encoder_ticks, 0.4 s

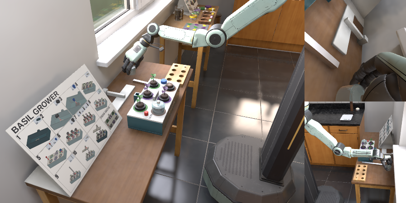R joints 3 37 57 32 -64 -88, 811 59 44, 38 -14 -91, 34 94 0, 51, tips 19 20 149, 31 90 150, 8 90 149, -13 49 74. Torso joints 664. Base. Camera 281 1179 730, 27 -75 -60, -94 -33 -1
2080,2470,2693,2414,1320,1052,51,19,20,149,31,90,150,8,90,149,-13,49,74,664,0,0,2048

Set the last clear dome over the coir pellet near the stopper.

2039,2373,2944,2331,1230,1223,36,20,30,148,31,84,149,8,86,149,-13,50,69,664,0,0,2048
